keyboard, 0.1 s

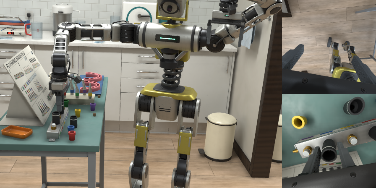R -327 561 1519, 0 100 0, 0 0 -100, 38. L 341 236 1457, 0 100 0, -96 0 27, 110. Base. Camera 626, 1 30 95, 100 -5 0

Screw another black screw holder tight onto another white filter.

R> q12
